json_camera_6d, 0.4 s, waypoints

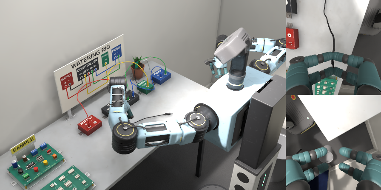R 421 -104 2041, 2 77 64, -29 -60 74, 21, tips 19 -18 109, 19 19 109, -19 19 109, -19 -18 109. L -101 121 1683, 2 76 65, 83 35 -43, 0, tips 19 4 110, 19 -6 111, -19 -5 111, -19 6 110. Base. Camera 1340, -2 -77 -64
{"right": {"position": [0.421, -0.104, 2.041], "rotation": [-0.956, 0.202, -0.214, -0.294, -0.604, 0.741], "gripper": 0.021, "thumb": [0.019, -0.018, 0.109], "index": [0.019, 0.019, 0.109], "middle": [-0.019, 0.019, 0.109], "ring": [-0.019, -0.018, 0.109]}, "left": {"position": [-0.101, 0.121, 1.683], "rotation": [0.551, -0.551, 0.627, 0.834, 0.346, -0.429], "gripper": 0.000, "thumb": [0.019, 0.004, 0.110], "index": [0.019, -0.006, 0.111], "middle": [-0.019, -0.005, 0.111], "ring": [-0.019, 0.006, 0.110]}, "base": [0.000, 0.000, 0.000]}

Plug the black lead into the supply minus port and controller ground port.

{"right": {"position": [0.421, -0.104, 2.042], "rotation": [-0.957, 0.193, -0.217, -0.290, -0.607, 0.739], "gripper": 0.021, "thumb": [0.019, -0.018, 0.109], "index": [0.019, 0.017, 0.109], "middle": [-0.019, 0.018, 0.109], "ring": [-0.019, -0.018, 0.109]}, "left": {"position": [-0.170, 0.219, 1.707], "rotation": [0.550, -0.540, 0.637, 0.835, 0.340, -0.433], "gripper": 0.000, "thumb": [0.019, -0.008, 0.099], "index": [0.019, 0.011, 0.094], "middle": [-0.019, 0.011, 0.094], "ring": [-0.019, -0.011, 0.095]}, "base": [0.000, 0.000, 0.000]}
